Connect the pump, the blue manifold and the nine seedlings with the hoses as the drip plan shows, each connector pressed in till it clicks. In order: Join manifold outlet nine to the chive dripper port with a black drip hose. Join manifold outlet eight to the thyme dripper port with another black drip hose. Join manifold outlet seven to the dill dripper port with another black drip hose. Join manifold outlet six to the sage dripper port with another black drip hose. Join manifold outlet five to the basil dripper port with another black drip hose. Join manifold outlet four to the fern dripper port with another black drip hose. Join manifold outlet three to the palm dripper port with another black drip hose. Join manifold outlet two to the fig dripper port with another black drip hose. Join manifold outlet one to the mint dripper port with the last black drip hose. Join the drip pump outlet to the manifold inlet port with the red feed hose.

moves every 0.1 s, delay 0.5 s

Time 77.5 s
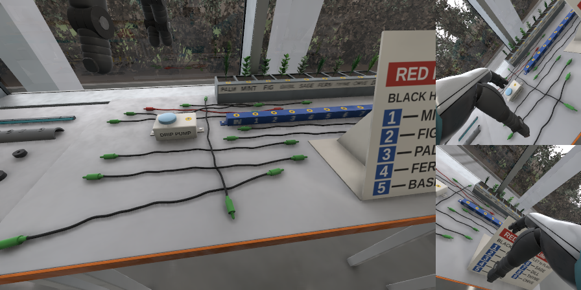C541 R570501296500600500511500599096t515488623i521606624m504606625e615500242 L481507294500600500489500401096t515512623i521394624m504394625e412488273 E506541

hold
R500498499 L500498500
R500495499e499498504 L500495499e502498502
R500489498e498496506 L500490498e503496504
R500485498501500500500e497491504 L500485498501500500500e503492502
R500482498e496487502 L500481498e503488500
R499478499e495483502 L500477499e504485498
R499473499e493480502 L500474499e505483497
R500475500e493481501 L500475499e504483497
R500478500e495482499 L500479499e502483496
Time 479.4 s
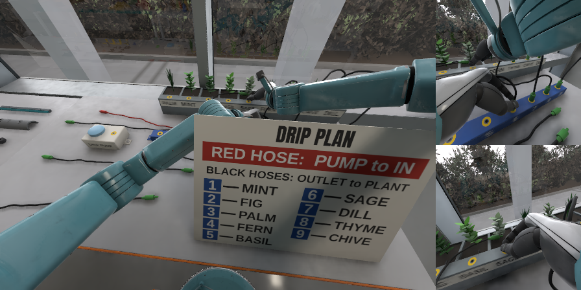C550 R532585380441564550565500576000t515541624i517553625m506544568e593526293 L541595340568571483474502404000t518465624i516447625m507456567e442583289 E500550

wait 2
L501508499t497494499i500504499m500500501
L501501499t496500500i499497500m500500503
L501499500t497506500i499490500m499500505
R500499500 L500496500t497501500i499494500m499500505
R501493499500500499500t500499500i500502500m500500502e504500498 L496485501500500501500t498506500i499490500m500500502e496490506
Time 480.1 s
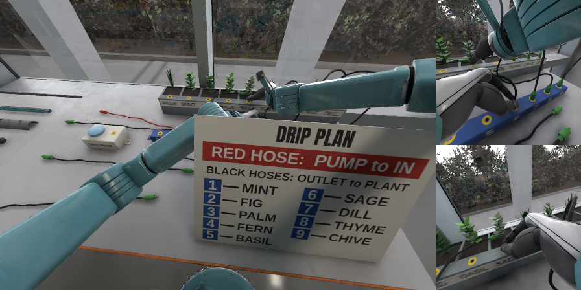C550 R532585380441564550565500576000t515541623i517553625m506544568e593526293 L541596341569570483474503404000t519465624i517447625m507456568e442584288 E500550

R503487498t500491501i499509501m500500505e507499496 L490471502500500502500i499492500m500500501e492484511
R504483497499500497500t500487501i499513501m500500503e508496495 L482462505501500504500i499492500e490478513
R504480497498500495500m500500502e507494495 L476458507501499506500t500501500e488475514
R504478496497500492500i499506500m500500502e503491496 L468463510501498509500e485472514
R504481496496500489500e499489498 L462475511501498512500i500502500
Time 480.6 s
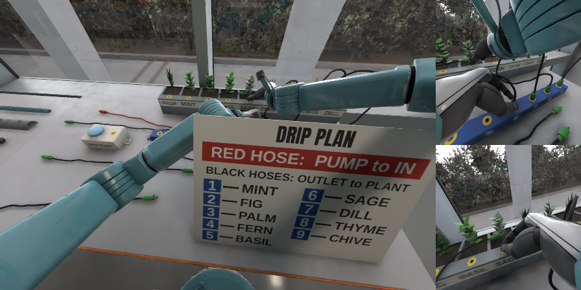C551 R532585379441564550565500576000t515541623i517553625m506544568e593526293 L541595340567572482474501404004t516468624i516441625m506456573e442583288 E500550

R503486497495500488500m500500502 L460488512501499514500
R502491498495500488500 L463499511501499514500i500503500
R501495499497500492500 L477502507501499510500
hold
Rt500501500
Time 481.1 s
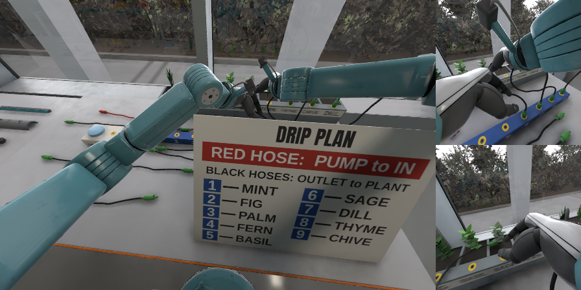C551 R534576378447570548565497576011t515529624i516565626m506544572e596524290 L530577343561578485475500403012t515471624i515432625m506456574e436572295 E500550

hold
hold
hold
hold
L501501501
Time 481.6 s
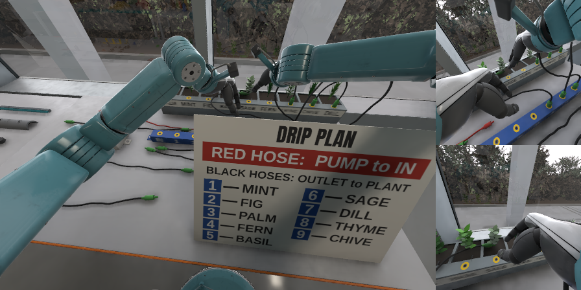C551 R536572376459580543564492576012t515528624i515566626m506544574e594518291 L515575347546588487477498403010t515471624i515435625m506456574e430565298 E500550

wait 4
B500501500
B501503500
B502504501
B502505501
L500500500 B502506501
B502507501
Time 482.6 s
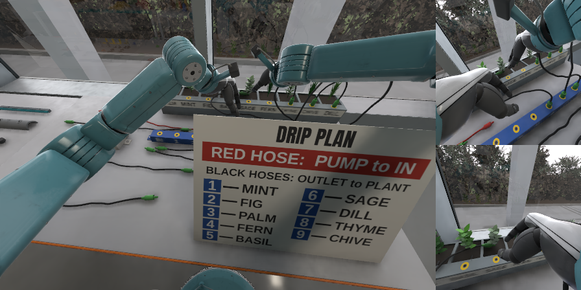C551 R536572376459580543564492576011t515529624i515566626m506544574e593518291 L516575348546588487477498403010t515471624i515435625m506456574e430565298 E500550

B503507501
B503508501
B503509501
R500500500 B503509501
B504509502
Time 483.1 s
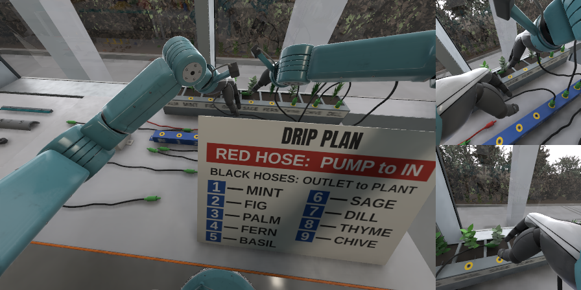C551 R536572376459580543564492576011t515529624i515566626m506544574e593518291 L516575348546588487477497403010t515471624i515435625m506456574e430565298 E500550

B504510502
B503510501
B503509501
B503508501
B503508501
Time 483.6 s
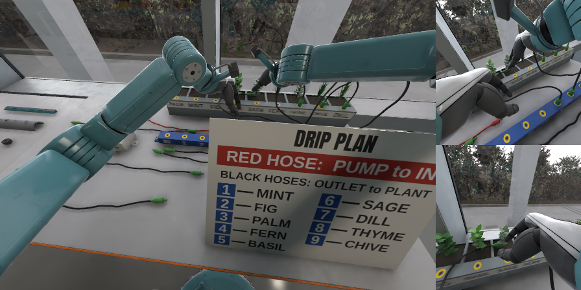C551 R536572376459580543564492576011t515529624i515566626m506544574e594518291 L516575348546588487477498403010t515471624i515435625m506456574e430565298 E500550

B503507501
B502506501
B502505501
B502505501
hold
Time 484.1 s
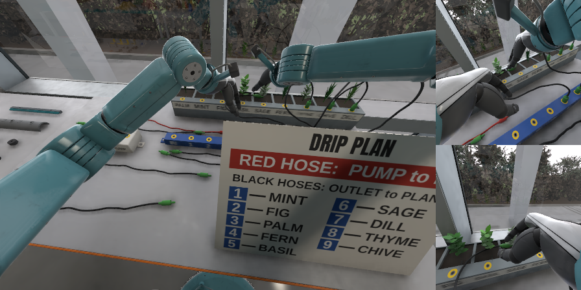C551 R536572377459580543564492576011t515529624i515566626m506544574e593518291 L516575348546588487477498403010t515471624i515435625m506456574e430565298 E500550

B500502500
hold
hold
B501501501
B501503501
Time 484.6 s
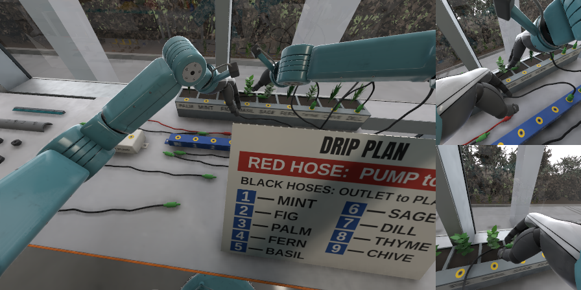C551 R536572377459580543564492576011t515529624i515566626m506544574e593518291 L516575348546588487477498403010t515471624i515435625m506456574e430565298 E500550

B501503500
B502504500
B502504501
B502504501
B501505501
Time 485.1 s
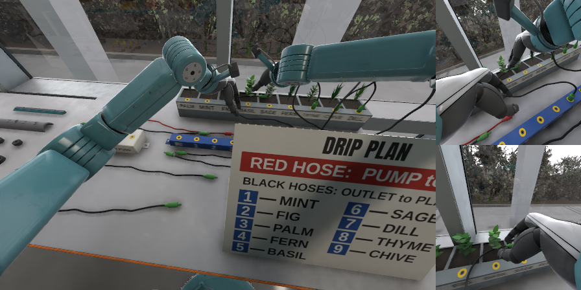C551 R536572377458580543564492576011t515529624i515566626m506544574e593518291 L515575348546588487477498403010t515471624i515435625m506456574e430565298 E500550

B501505500
B501504500
B502503501
B501502501
B501502500
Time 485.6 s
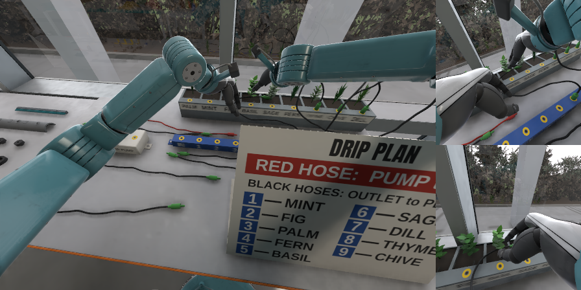C551 R536572376459580543564492576011t515529624i515566626m506544574e594518290 L516575348546588487477497403010t515471624i515435625m506456574e430565298 E500550

hold
hold
hold
R500500500
Ri500501500
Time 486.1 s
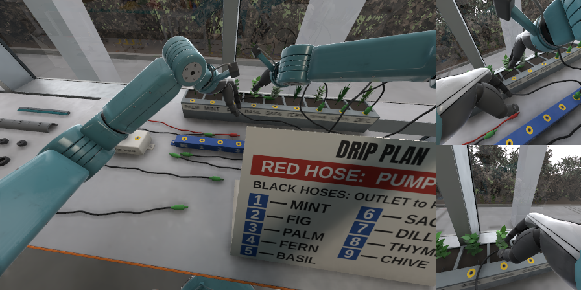C551 R536572376459580543564492576011t515529624i515565626m506544574e594518290 L516575348546588487477497403010t515471624i515435625m506456574e430565298 E500550

hold
hold
hold
Ri500500499
hold
Ri499500500
Ri500501501
hold
R500500500
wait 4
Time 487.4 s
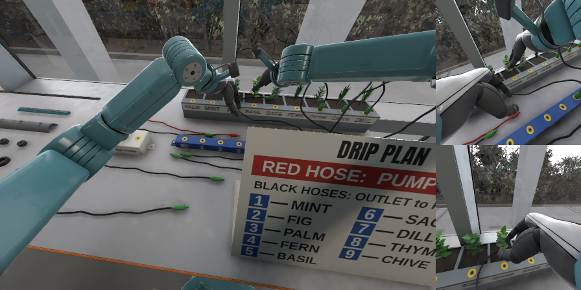C551 R536572376459580543564492576011t515529624i515565625m507544574e594518290 L516575348546588487477498403010t515471624i515435625m506456574e430565298 E500550

R504499501501495497500 L489495504501499505500
R508498501501490494500 L477489508501499510500
R511496501502487493500 L467485511502499512500
R512496501503486492500 L462483513502498513500
R514497501503486491500 L459482514502498514500
R516497501503487491500 L458482514502498515500
R516498500502488490500 L457484513502498516500
R516499500501490489500 L458485513502498517500
R516499500500492488500e507498495 L459487512502498517500
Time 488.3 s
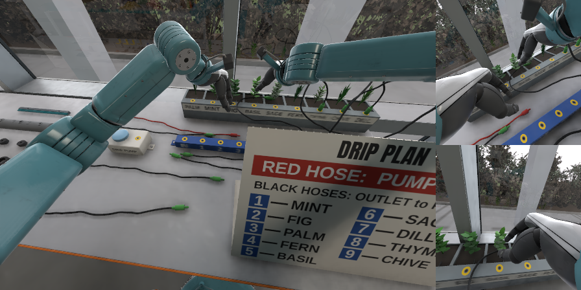C551 R539571376459582540554486583011t515529624i515566626m507544574e597518288 L507571351536593489479497402010t515471624i515435625m506456574e428559299 E500550

R516500500500494487500 L461488511503497517500
R515501499499495487500e502497497 L462490510503497517500
R515501499498496486500e502499498 L463491510502498517500
R516502499497498486500 L464492510502498517500
R516502499496499486500 L464492510502497517500
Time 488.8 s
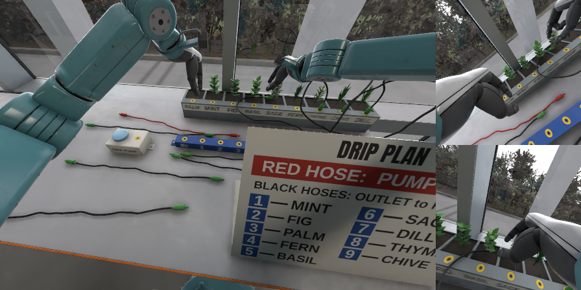C551 R547570376466587535530475592011t515529624i515566626m507544574e603516284 L484563358509599494484496401010t515471624i515435625m506456574e422547300 E500550

R515502500496500487500e496497502 L465493511502497516500e494486498
R514502500495501488500e497503504 L467494511502498515500
R509502500e498503503 L480496507501499509500
R503500500499501497500 L493498503
L500501500500500501500
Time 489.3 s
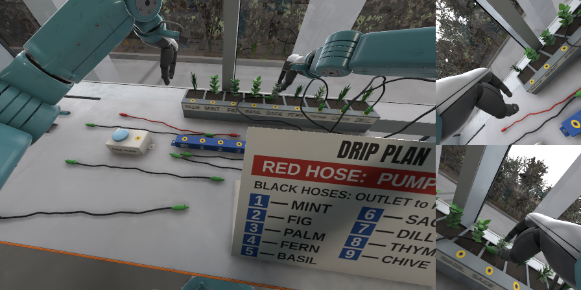C551 R556571376486594530515472595011t515529624i515566626m507544574e604516282 L462557364479598498489496401010t515471624i515435625m506456574e418539299 E500550

hold
hold
L500500500
B500501500
B501503501
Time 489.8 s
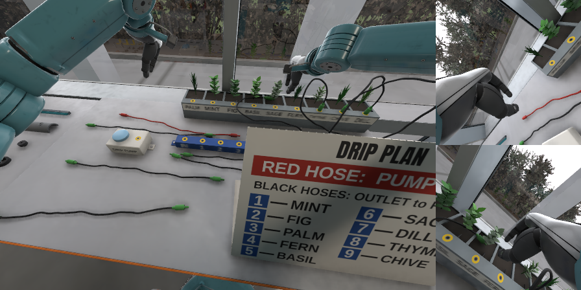C551 R563572376502597524512476596011t515529624i515566626m507544574e603516284 L448555369460592500493497400010t515471624i515435625m506456574e416534299 E500550

B502504501
B502504501
B501504501
hold
B500501500
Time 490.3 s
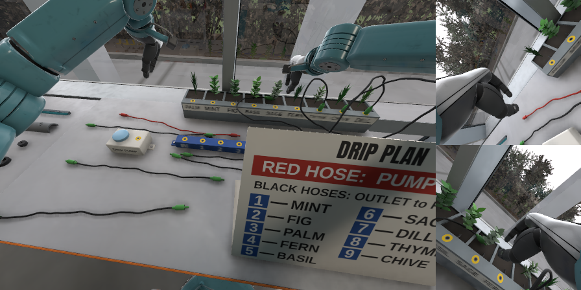C551 R562572376502597524512476596011t515529624i515566626m507544574e603516284 L449555368459591500493497400010t515471624i515435625m506456574e416534299 E500550

hold
hold
hold
R500500500
hold
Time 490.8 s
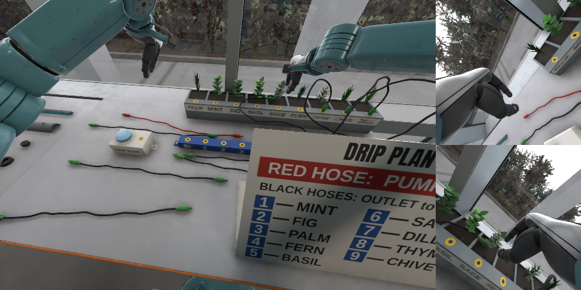C551 R563572376502597524512476596011t515529624i515566626m507544574e603516284 L449555368459591500493497400010t515471624i515435625m506456574e416535299 E500550

Ri499499500
hold
Ri500499500
Ri500501500
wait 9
R511504497493501496500 L492502502499499503500
R521508495488503494500 L485504505499499505500
R517506496491502495500 L488503504500499504500
L496501501500500502500
L500500500
L500500500
hold
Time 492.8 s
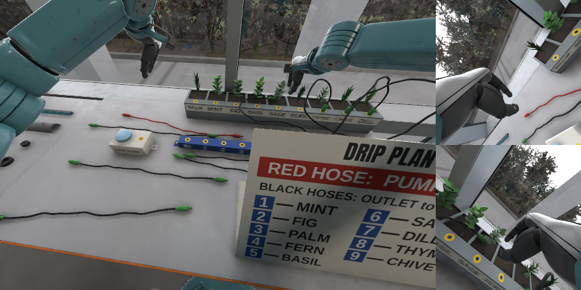C551 R566573375506598518512481597011t515529624i515566626m507544574e603515284 L446555369457590499494496400010t515471624i515435625m506456574e416534299 E500550

R499497500e503507501 L500497499
R499489500e509522501 L500488499e507505501
R500480499e510529500 L500479499e514504499
R502475499e504523499 L501475499501500500500e516496497
R501479499e498517499 L500479499e514492496
R500483501e494516500 L499484501e515492496
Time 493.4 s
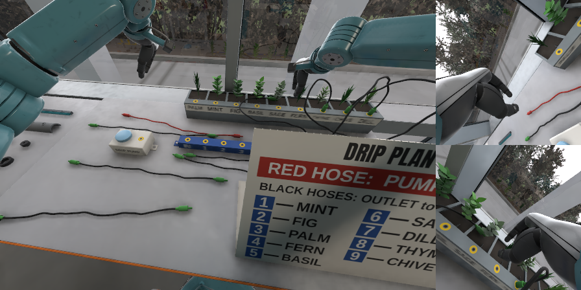C551 R569574374509599513513486598011t515529624i515566626m507544574e602515284 L444556370455589499494496400010t515471624i515435625m506456574e415535299 E500550

R500488502e491516500 L500489502499500500500e515494495
R500496501e490520501 Le513500497
R500501501e494517501 L500501501
hold
hold
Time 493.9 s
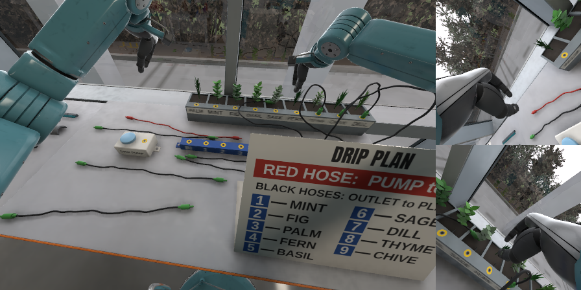C550 R569571377509599513513486598011t515529624i515566626m507544574e605533288 L444553373455589500494497400010t515471624i515435625m506456574e421541301 E500550

hold
hold
B501501505
B503503519
R498503501499500500500 B506505534
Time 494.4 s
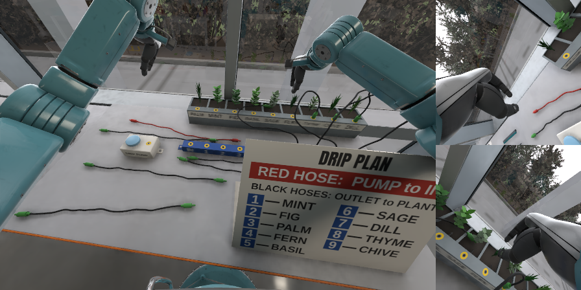C550 R569574380509599513513486598011t515529624i515566626m507544574e602546291 L444557376455589499494496400010t515471624i515435625m506456574e426547303 E500550

B508506541
R498503502 L500501502 B507506536
B504503520
hold
hold
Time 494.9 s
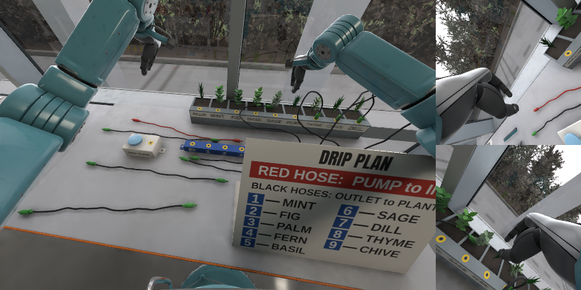C550 R569574380509599513513486598011t515529624i515566626m507544574e601546291 L444556376455589499494496400010t515471624i515435625m506456574e426546303 E500550

hold
hold
hold
R502501500
R502501500500500500500e503489499
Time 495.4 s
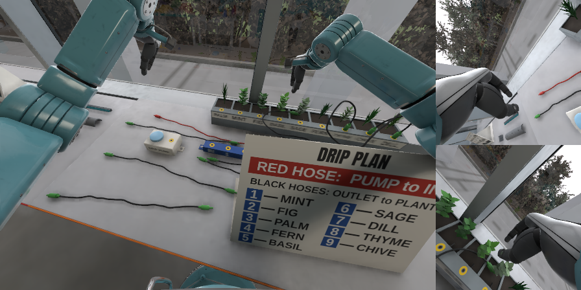C550 R569574380509599513513486598011t515529624i515566626m507544574e602546291 L444556376455589499494496400010t515471624i515435625m506456574e426546303 E500550

Re505481498
Re505477497
Re503478498
Re501479499
Re501478497
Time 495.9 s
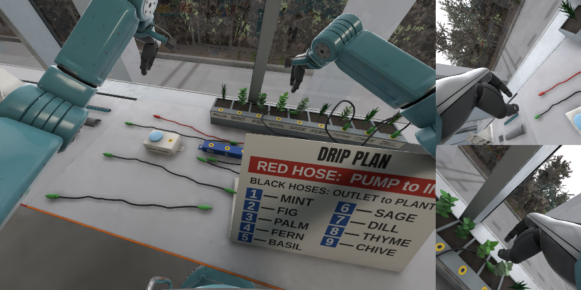C551 R569573380509599513513486598011t515529624i515566626m507544574e602546291 L444556376455589499494496400010t515471624i515435625m506456574e426546303 E500550

Re499477498
Re498478498
Re497482499
hold
hold
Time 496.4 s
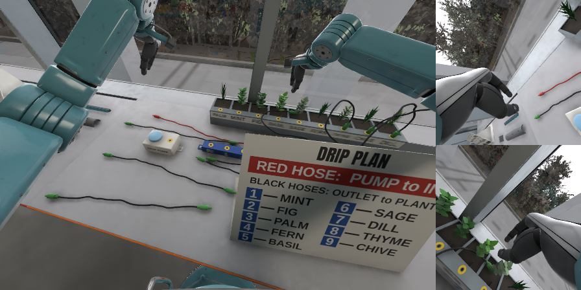C551 R569574380509599513513486598011t515529624i515566626m507544574e603535289 L444556376455589499494496400010t515471624i515435625m506456574e426546303 E500550

hold
R506490494498501504500t500495500i500505500 L500503498501501494500t500506500i500494500
R512480487497501507500t500493500i500507500 L500504496502503488500t500507500i500493500
R516473481496501508500 L499505495503504485500
R517471479496501508500 L499505494503505484500
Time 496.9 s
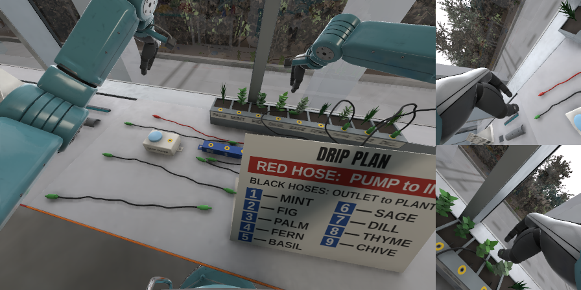C551 R569574380509599513513486598011t515529624i515566626m507544574e602525289 L444556376455589499494496400010t515471624i515435625m506456574e426546302 E500550

R519470479496502508500e518489481 L500507494503506484500
R519470478495502508500i500501500 L501507494503506484500
R520471476495501509500 L503508492502506484500
R522475474495501509500i500500499 L505510491501506484500
R523478474495502509500i500499500 L508510491500505485500
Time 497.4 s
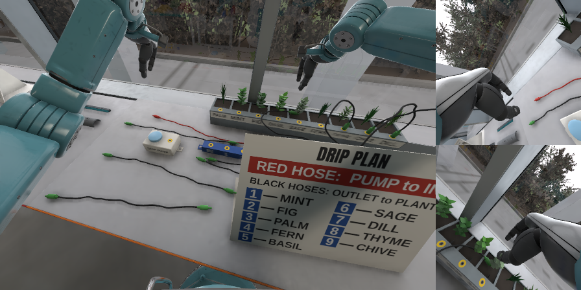C551 R572567375501600509515491598020t515523624i515572626m507544574e607524284 L445558375468595503490500400019t515477624i515429625m506456574e421550301 E500550

R522482475495502509500 L509509490499504487500
R514489484i500499500 L507506493498503492500
R505496495499500502500 L503502498499501497500
hold
hold
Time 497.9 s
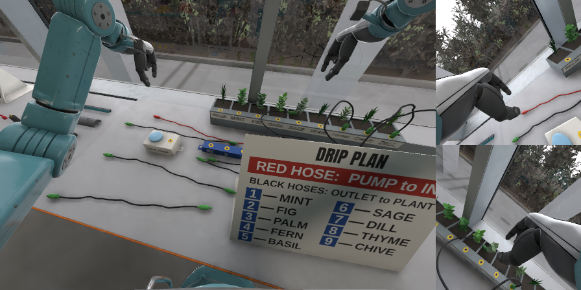C551 R582552363486599502519501598022t515522624i515573626m506544574e617521274 L447563371497600509480508402020t515478624i515428625m506456574e414562296 E500550

R500501500
B496500499
B484501495
B469502489
B456502484
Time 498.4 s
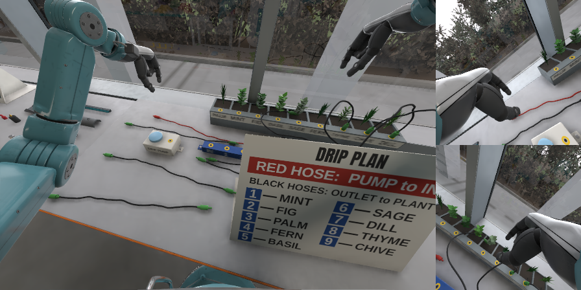C551 R588547356477597498520506598021t515522624i515572625m507544574e621521268 L450565369510599507478510403020t515478624i515428625m506456574e413566294 E500550

L500498497 B450502482
B451502483
B460502486
B473502491
hold
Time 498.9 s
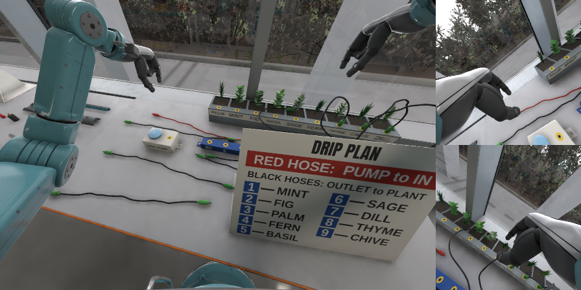C551 R588547355477597498520507598021t515522624i515572625m507544574e621521267 L450565368510599507478509403020t515478624i515428625m506456574e413566293 E500550

hold
hold
R500500500
hold
hold
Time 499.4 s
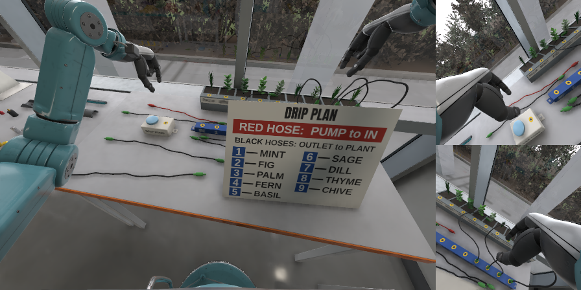C550 R588547356477597499520506598021t515522624i515572625m507544574e621521269 L450565369510599508478510403020t515478624i515428625m506456574e413566295 E500550

hold
hold
hold
hold
hold
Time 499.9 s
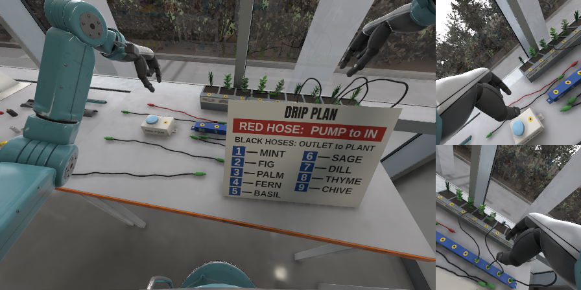C550 R588547356477597498520506598021t515522624i515572625m507544574e621521268 L450565369510599507478510403020t515478624i515428625m506456574e413566294 E500550

R510495489498501504500 L506504495498502495500
R520490477496501508500 L513509490497503489500
R528489467495502511500 L520513485495504486500
R531490463495502512500 L523515483493504484500
R533494461494502513500 L527517481491503484500
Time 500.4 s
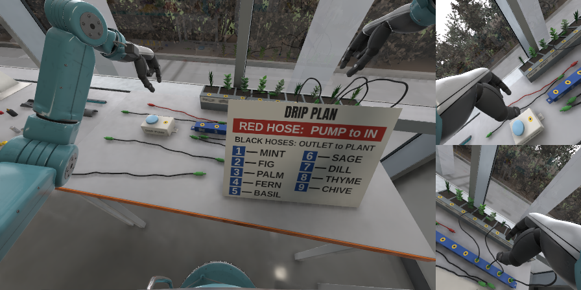C551 R588547356477597498520506598021t515522624i515572625m507544574e621521268 L450565369510599507478509403020t515478624i515428625m506456574e413566294 E500550

R534498461494502513500 L530518480490502485500
R534504462494502514500 L531518479489502485500
R532510463493502514500 L530518477488501486500
R529516466493502513500 L528517476487499487500
R526522470494501513500 L526516475486498488500
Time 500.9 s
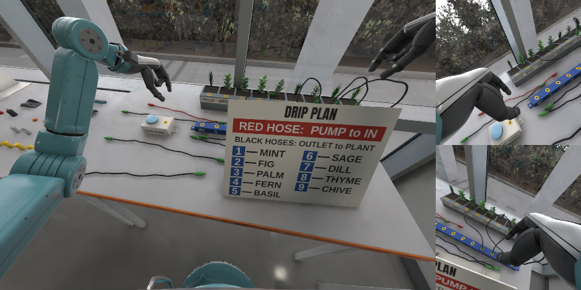C551 R599542341461592493521516596021t515522624i515572625m507544574e627524258 L460571362532595498474506404020t515478624i515428625m506456574e414573291 E500550

R522529474495501512500 L523515474485496489500
R519536478495502512500 L521514473485495491500
R515542483495502511500 L518513472485494492500
R512546488495501510500 L515511472485493493500e498514485
R507550491496501509500 L513510472485491495500e495512485
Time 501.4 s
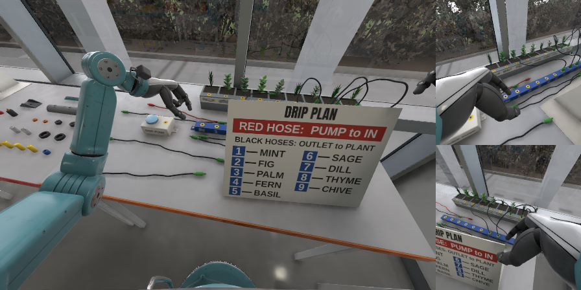C551 R615547321439578486519532593021t515522624i515572625m507544574e634532242 L476579349554581478473492404020t515478624i515428625m506456574e421585286 E500550

R503552493497501509500 L512510472485491496500
R500550494497502508500 L514511473486491496500e503514483
R496546494497501507500 L516512476488492496500e497511484
R489536494497501505500 L516512480492495496500e498510485
R486526494498501504500 L516512485495497496500e503510487
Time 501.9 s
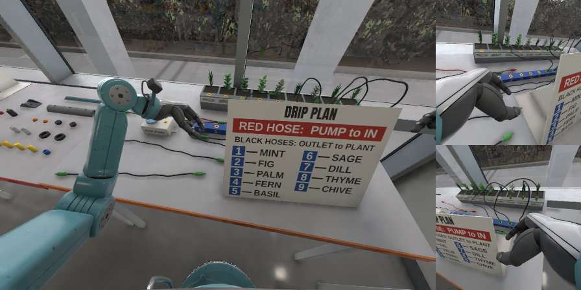C551 R622567311424562481513543589021t515522624i515572625m507544574e635538231 L487585333569564466482470407020t515478624i515428625m506456574e424594278 E500550

R490514496 L511507491e505507492
L504503497e502502497
L500500500500500500500
hold
hold
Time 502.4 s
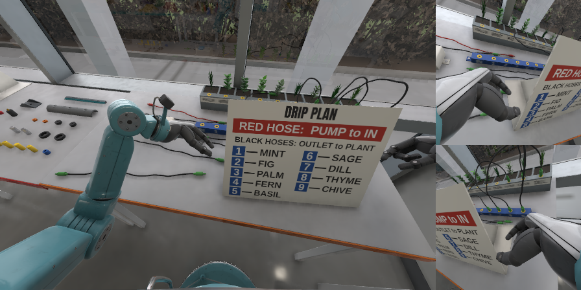C551 R620590308416551480509549587021t515522624i515572625m507544574e635541230 L495591321578551464491452413020t515478624i515428625m506456574e424601270 E500550

R492506498 L512506496e502502498
R484512496 L523512492e501501498
R480514494 L525514491e502502497
R481512495 L520512492
R484509496 L515510493
R489507497 L510506495
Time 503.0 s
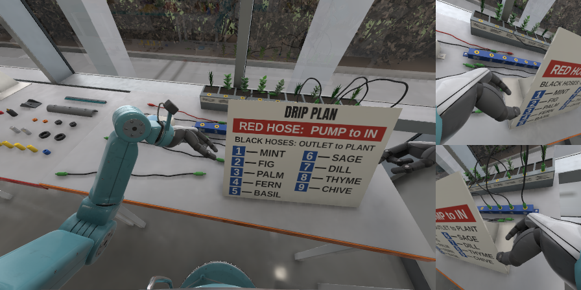C551 R618592307416550480508549587021t515522624i515572625m507544574e635541229 L497592319579550464491451413020t515478624i515428625m506456574e425602267 E500550

R494504498 L505503497
hold
hold
Rt501503500i500498500 Lt501497500i500502500
Rt501505500i500496500 Lt501495500i500504500
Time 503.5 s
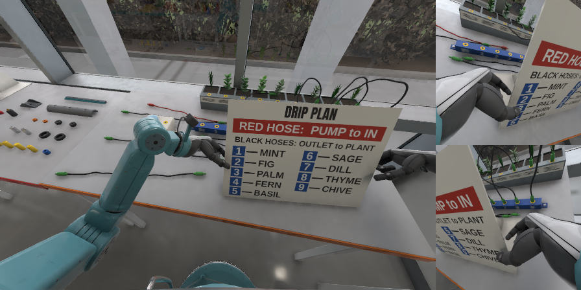C551 R609598305416550480508549587021t515522624i515572625m507544574e635541226 L507598315579550464491451413021t515478624i515428625m506456574e427604265 E500550

Rt500505500i500496500 Lt500495500
Rt500505500i500496500 Lt500496500i500504500
Rt500504500i500496500 Lt500496500i500504500
Rt500504500i500495500 Lt500496500i500504500
Rt500504500i500495500 Lt500496500i500504500
Rt500504500i500495500 Lt500496500i500504500
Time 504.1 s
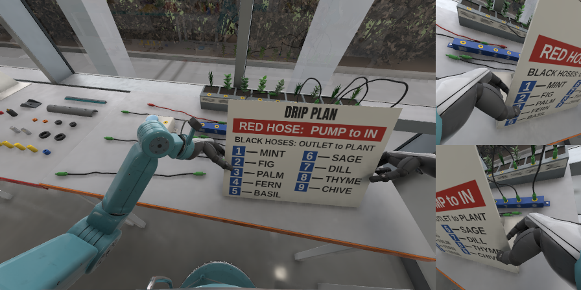C551 R607599305416550480508549587018t515524624i515571625m507544574e635541225 L509599314579550464491451413018t515476624i516429625m506456574e428605265 E500550

Rt500504500i500495500 Lt500496500i500504500
Rt499504500i500495500 Lt500496500i500504500
Rt500504500i501495500 Lt499496500i500505500
Rt500505500i501495500 Lt499496500i500505500
Rt500500499i501495500 Lt499501500i500505500
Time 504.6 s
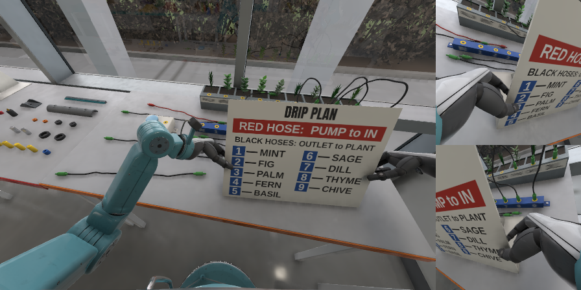C551 R607599305416550480508549587008t515531624i515564625m507544574e635541225 L509599314579550464491451413008t515469624i516435625m506456574e428605265 E500550

Rt500499500i500495500 Lt500502500i501505500
Rt500502500i500497500 Li501505500
Rt501508498i501495497m500500499 Li500505500
Rt501517495i502488494m500500497 Lt501493498i501505498
Rt502522491i503482491 Lt500497500i500502500
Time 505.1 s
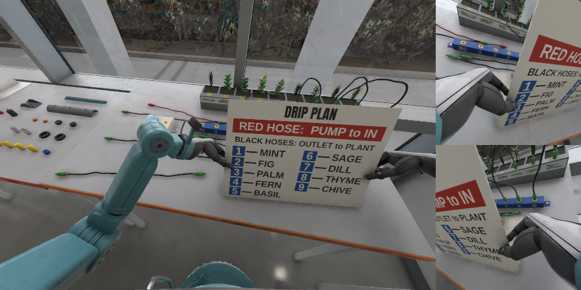C551 R607599305416550480508549587000t515535625i516557626m506544574e635541225 L509599314579550464491451413001t515465625i516442626m506456574e428605265 E500550

Rm500500497 Lt500495500
Rt502519492m500500497 Lt500494499i501507498
Rt501518493i502481491m500500497 Lt501486495i502515494m500500497
Rm500500497 Lt502480491i504520490
Rm500500497 Li503518491m500500497
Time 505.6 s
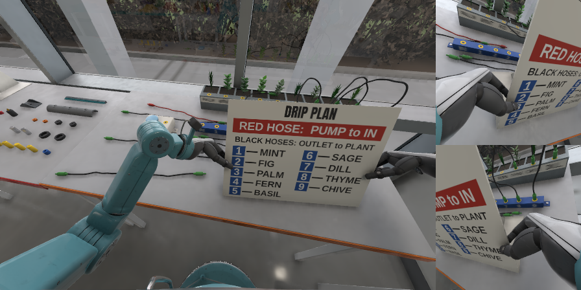C551 R607599305416550480508549587000t516538624i517552625m506544573e635541225 L509599314579550464491451413000t515466624i517449625m506456574e428605265 E500550

Lt502475491i504520491m500500497
Rm500500497 Lt502477492i504521490m500500497
Lt502478492i504522489m500500497
hold
Rm500501498 Lm500500497
